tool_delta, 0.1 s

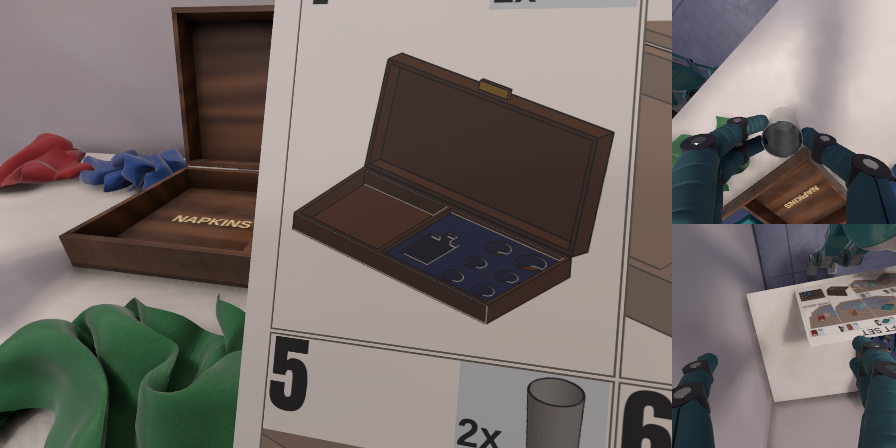R 436 -270 -15, 0 100 0, -95 0 30, 126, tips 0 -75 146, 12 74 147, -12 74 147. L -337 59 176, 0 100 0, -57 0 82, 30, tips 0 24 145, 12 -23 146, -12 -23 146. Base. Head 17 29. Camera 205, 0 48 88, 100 0 0

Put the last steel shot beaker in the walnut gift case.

R500500500 L454503492500500500485t500491497i500508498m500508498 E499500
